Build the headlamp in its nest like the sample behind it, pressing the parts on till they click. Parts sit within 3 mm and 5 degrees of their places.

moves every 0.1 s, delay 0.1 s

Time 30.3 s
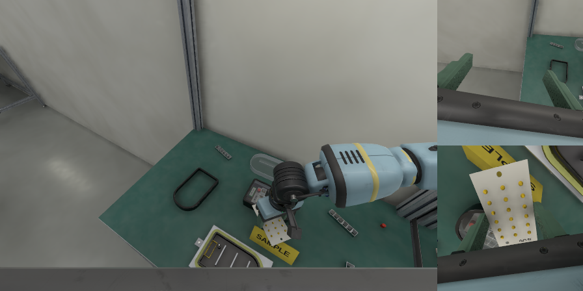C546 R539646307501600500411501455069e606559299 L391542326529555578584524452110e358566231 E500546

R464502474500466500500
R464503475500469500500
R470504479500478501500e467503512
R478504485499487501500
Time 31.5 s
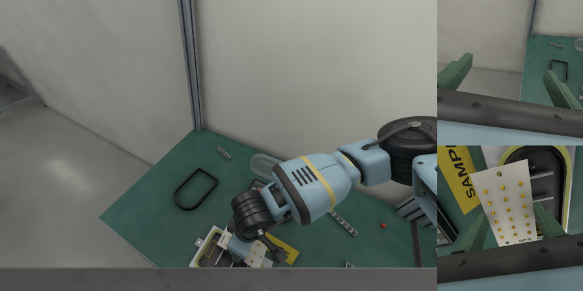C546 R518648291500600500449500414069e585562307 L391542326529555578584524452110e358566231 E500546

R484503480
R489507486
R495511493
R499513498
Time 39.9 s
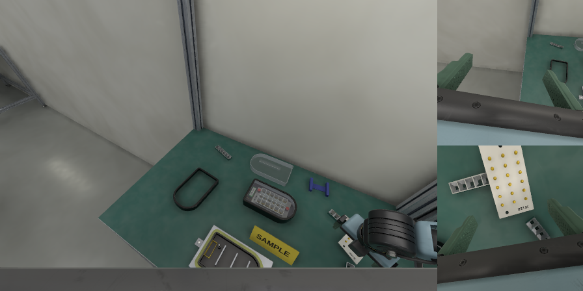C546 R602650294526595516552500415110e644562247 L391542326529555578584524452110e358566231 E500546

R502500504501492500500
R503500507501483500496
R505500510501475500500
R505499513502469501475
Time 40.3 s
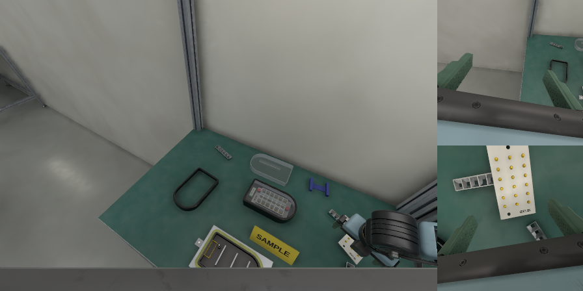C546 R603650296523595521566501425106e645560245 L391542326529555578584524452110e358566231 E500546

R505499513502466501500
R505498513502464500470
R505498514503464499500
R504498513503464500470
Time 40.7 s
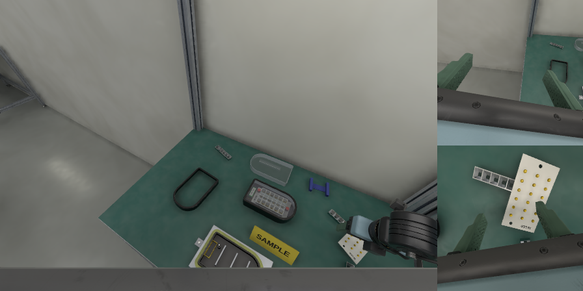C546 R605650301510595531592503461069e647557240 L391542326529555578584524452110e358566231 E500546

R504499512503465500500
R505499512503466499500
R505499512503468498500
R505499512503470499500
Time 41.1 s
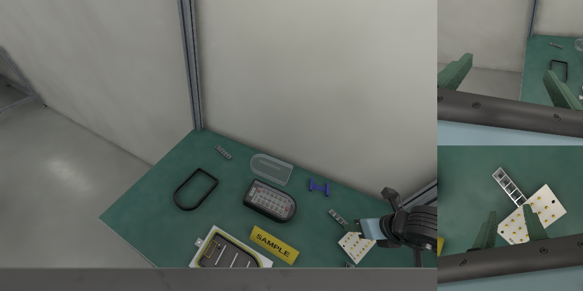C546 R608649307491593535598503519039e648554236 L391542326529555578584524452110e358566231 E500546

R505500511503474499500
R505502510502480499500
R503502506501487499500
R501501503
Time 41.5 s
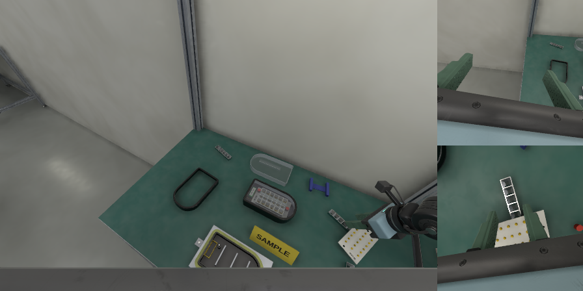C546 R610650312480592533586501551039e647554238 L391542326529555578584524452110e358566231 E500546

hold
hold
hold
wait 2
R500501498
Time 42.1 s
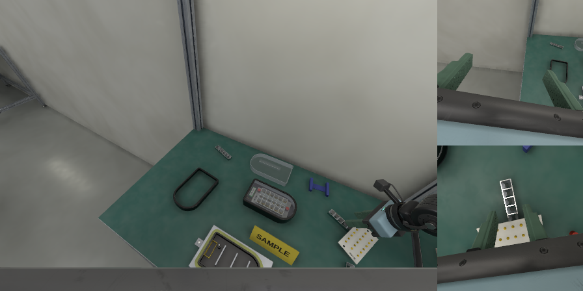C546 R610650312479592533585500553039e647555238 L391542326529555578584524452110e358566231 E500546

hold
hold
R499501501
R496504507
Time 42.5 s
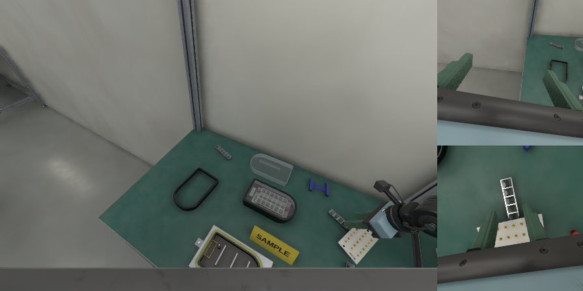C546 R610650312479592533585500553039e647555238 L391542326529555578584524452110e358566231 E500546

R493508513
R494515510
R498521504e496508515
R500522500
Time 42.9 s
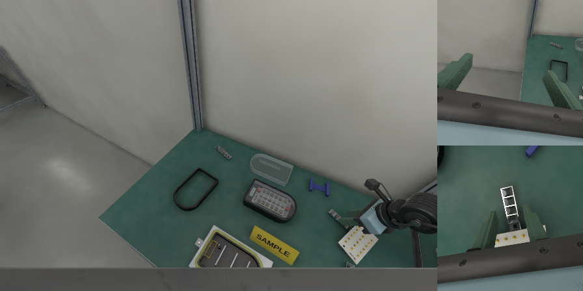C546 R607655315479592533585500553039e646558242 L391542326529555578584524452110e358566231 E500546

R500518500
R500512499
R500504500
hold
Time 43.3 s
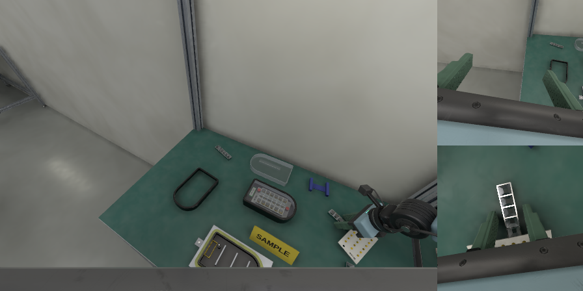C546 R608662315479592533585500553039e645561246 L391542326529555578584524452110e358566231 E500546

hold
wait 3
R501499501
hold
hold
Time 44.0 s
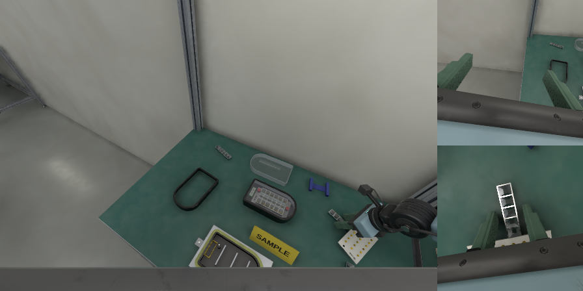C546 R608662316479592533585500553039e645561246 L391542326529555578584524452110e358566231 E500546

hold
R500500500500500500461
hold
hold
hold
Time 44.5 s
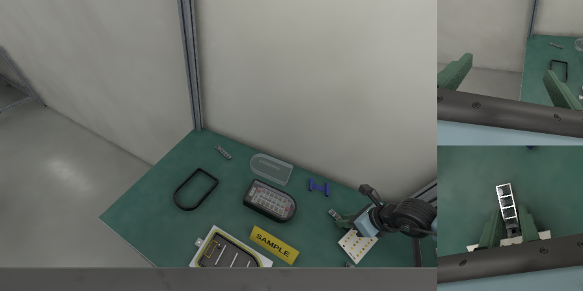C546 R608662316479592533585500553021e645561246 L391542326529555578584524452110e358566231 E500546

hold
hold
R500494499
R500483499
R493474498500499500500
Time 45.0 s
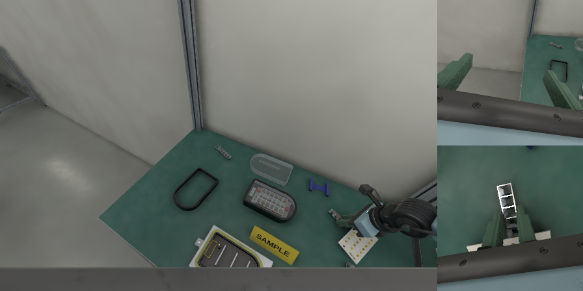C546 R608661315479592533585500553020e645560246 L391542326529555578584524452110e358566231 E500546

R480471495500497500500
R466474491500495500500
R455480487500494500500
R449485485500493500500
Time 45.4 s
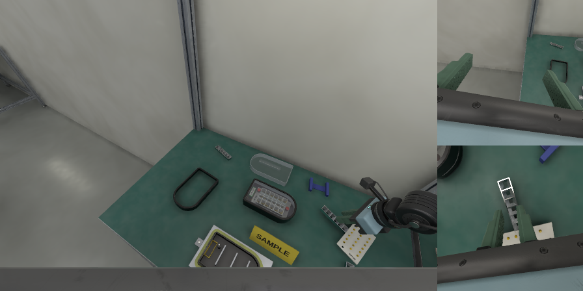C546 R599649313478592532582500557017e646557242 L391542326529555578584524452110e358566232 E500546

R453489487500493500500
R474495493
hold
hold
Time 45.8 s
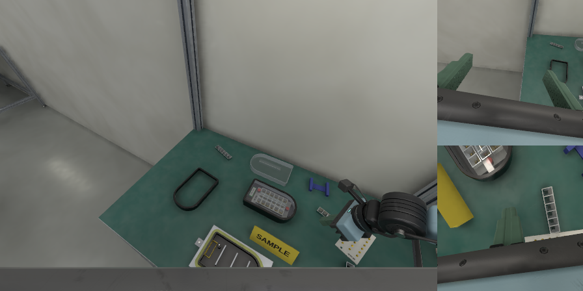C546 R582644308476592530577500563000e646559246 L391542326529555578584524452110e358566231 E500546

R504501498501492498500
R508501496502484496510
R513502494503476494508
R516502492503470493530
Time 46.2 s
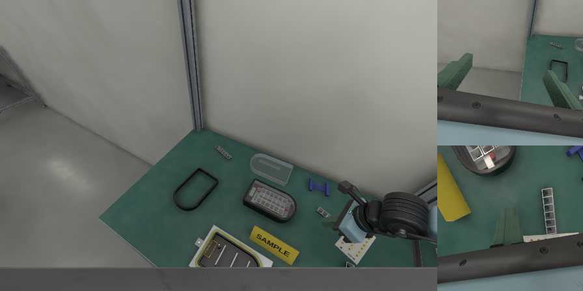C546 R583645307475592529569497572003e646558245 L391542326529555578584524452110e358566231 E500546

R518502491503467491500
R518502491502465490540
R519503491501465489539
R520503491500465488540
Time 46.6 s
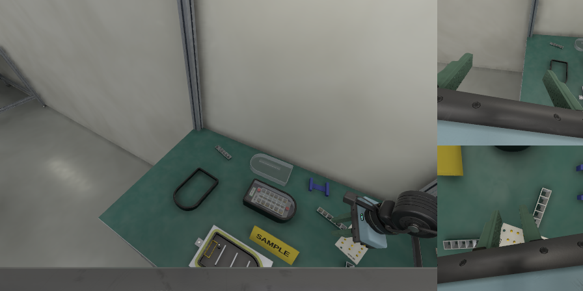C546 R592646303475595518520487597043e647555241 L391542326529555578584524452110e358566232 E500546

R520503490499466487537
R520503491498466487500
R521504491497468487500
R521505491497470487500
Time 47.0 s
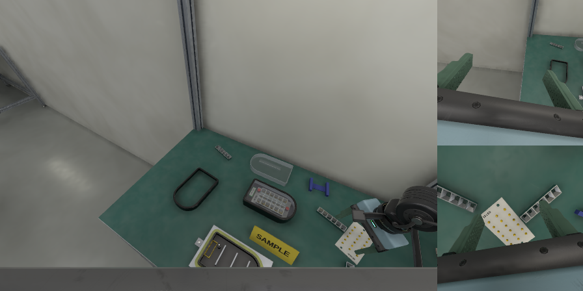C546 R601647299487599506468490594088e647555242 L391542326529555578584524452110e358566232 E500546

R519506492497477490500
R516507494497485493500
R509505496499493496500
hold
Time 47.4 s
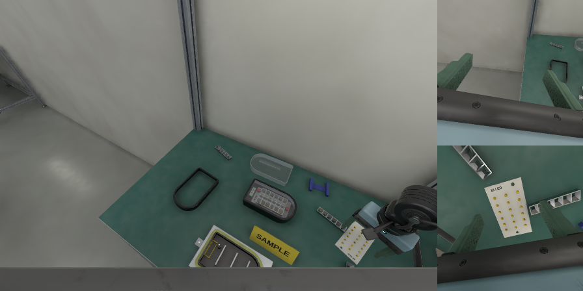C546 R608650296500600500440500580088e647556242 L391542326529555578584524452110e358566231 E500546

R500500500500500500500
hold
hold
hold
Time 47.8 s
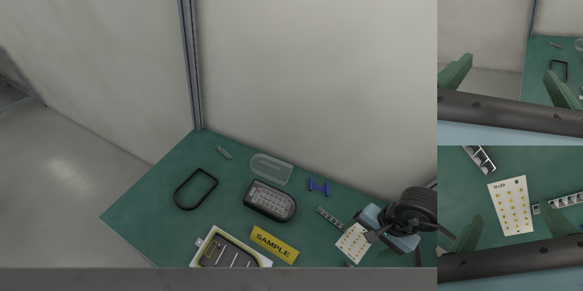C546 R608650296500600500440500580088e647556242 L391542326529555578584524452110e358566231 E500546

hold
hold
R499500500
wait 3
R500509500
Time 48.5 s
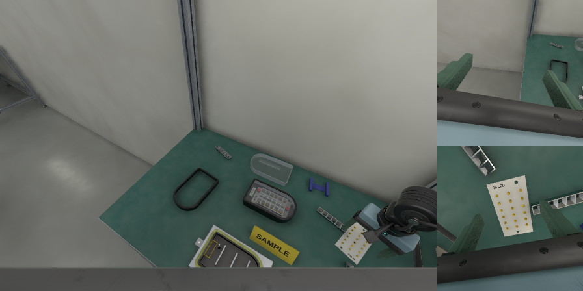C546 R608650296500600500440500580088e647556242 L391542326529555578584524452110e358566231 E500546

R500519500
R499523500
R499522500
R500521500e497506510
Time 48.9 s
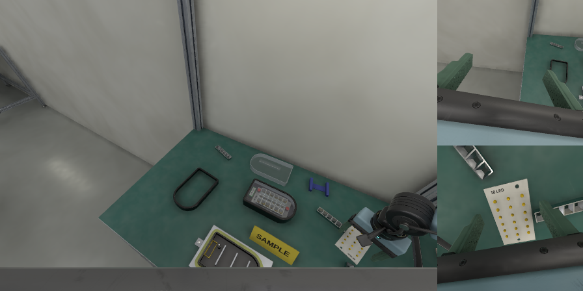C546 R608659296500600500440500580088e645560246 L391542326529555578584524452110e358566231 E500546

R500518500
R500510501
hold
hold
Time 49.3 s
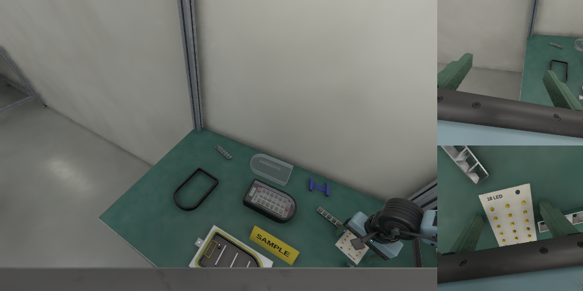C546 R608663296500600500440500580087e645561248 L391542326529555578584524452110e358566232 E500546

R501502499500500500500
hold
R501502500501500500494
hold
R500502500500500500494
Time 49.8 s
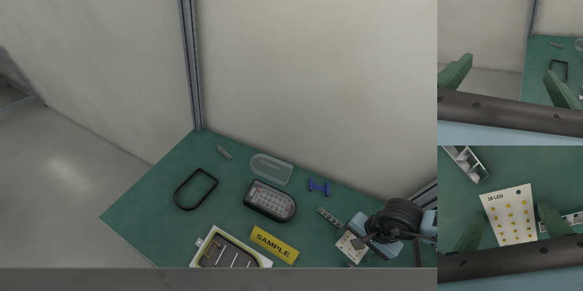C546 R608663296500600500440501580081e645561248 L391542326529555578584524452110e358566231 E500546

hold
R500502500500500500494
hold
R500502500501500500494
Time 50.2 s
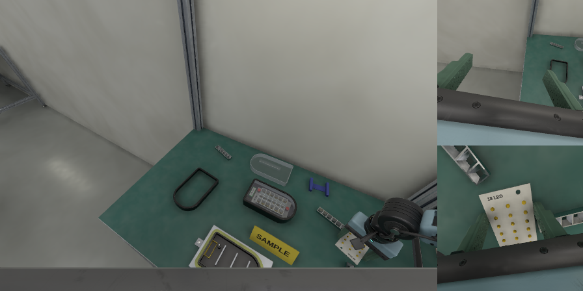C546 R608663296500600499440501580070e645561248 L391542326529555578584524452110e358566231 E500546

hold
R500500500
R500490500
R498479500500500500504
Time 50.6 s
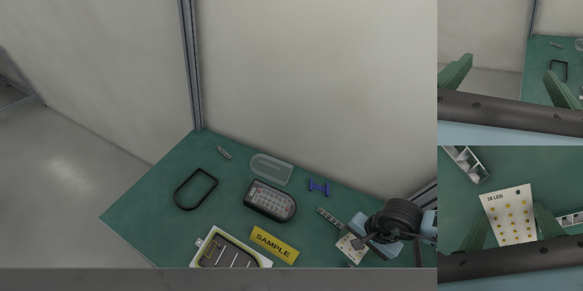C546 R608663295500600500440500580069e645561248 L391542326529555578584524452110e358566231 E500546

R487473501500504500500
R473474502500509500500
R461478503500514500500
R452483503499518501500
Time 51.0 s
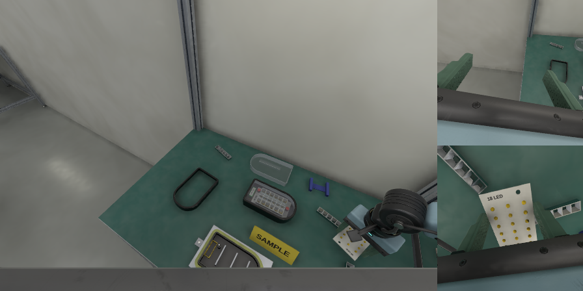C546 R597651296501600500451500587069e645559249 L391541326529555578584524452110e358566232 E500546

R448487504500521501500
R447490504500523500500e484514536
R446493503500523500500
R446494504500522500500
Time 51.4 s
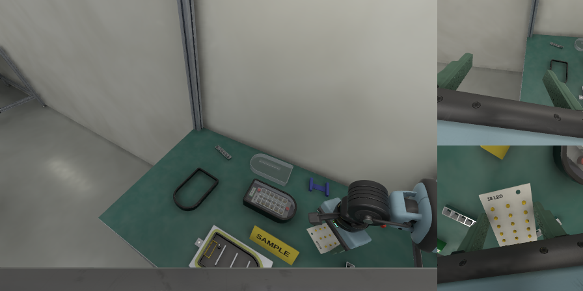C546 R575646298500600500481500598069e638566264 L391542326529555578584524452110e358566231 E500546

R446496503500522501500
R446497503500522501500
R446497503500522501500e463520536
R446498504500522500500e459519535
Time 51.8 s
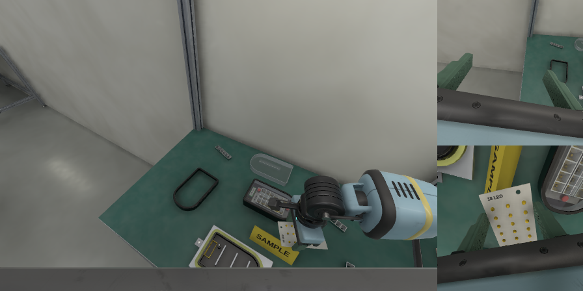C546 R554645299500600500510500600069e628573276 L391542326529555578584524452110e358566231 E500546

R446500504500522500500e455520531
R447501503500520501500
R449502503500518501500
R454503503500515500500
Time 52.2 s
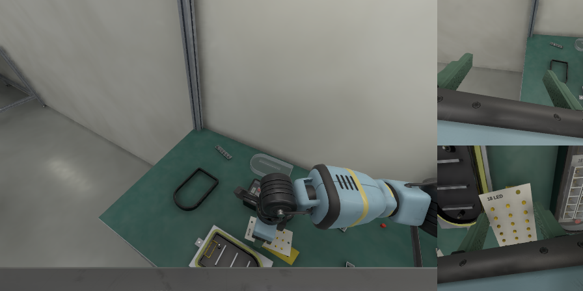C546 R531645301500600500540500592069e609582289 L391542326529555578584524452110e358566231 E500546

R464503502501510500500
R475503501501505500500
R487502501500502500500
hold
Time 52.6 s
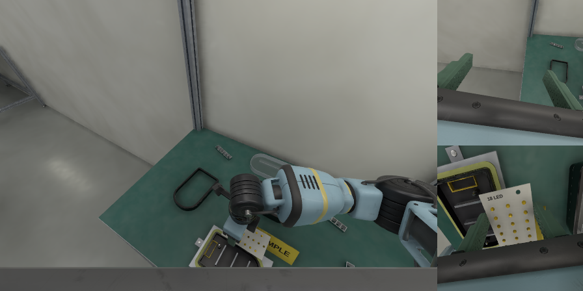C546 R516647302500600500552500585069e592588295 L391542326529555578584524452110e358566231 E500546

hold
hold
hold
R495501491
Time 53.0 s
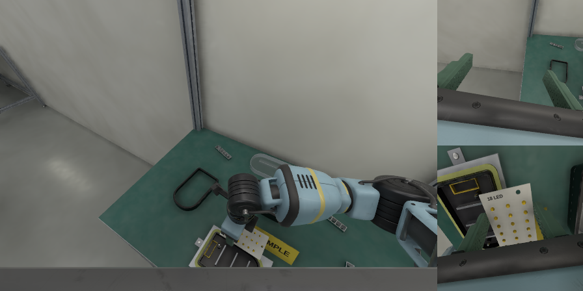C546 R516647302500600500552500585069e592588295 L391542326529555578584524452110e358566231 E500546

R490502481
R486504474
R484504472499500500500
R486506475
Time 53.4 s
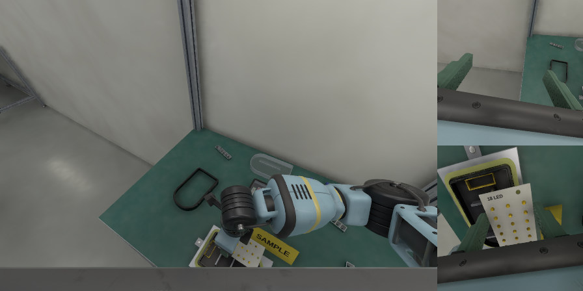C546 R511648292500600500552500585069e587592294 L391542326529555578584524452110e358566232 E500546

R489508480
R493511488
R498513496
R500513500
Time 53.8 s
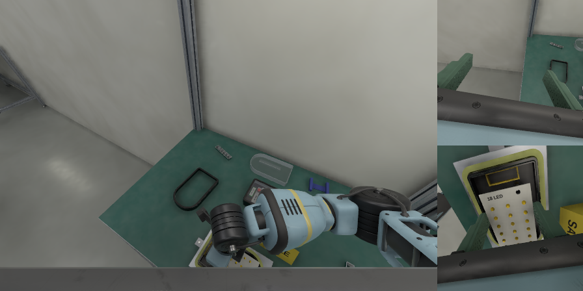C546 R507653287500600500552500585069e583596293 L391542326529555578584524452110e358566232 E500546

R500512500
R500507500
R500502500
hold
